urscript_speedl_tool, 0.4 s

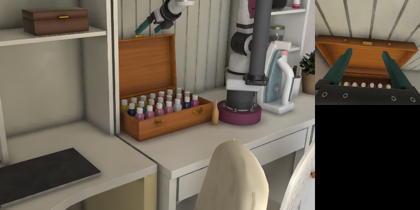R -32 238 1419, -49 54 68, 81 1 59, 73. Camera 564, 1 35 94, 100 -2 0

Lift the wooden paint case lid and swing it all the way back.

speedl(in_tool([-0.031, 0.002, -0.091, 0.00, 0.01, 0.00]), a=5)
rq_move(1)
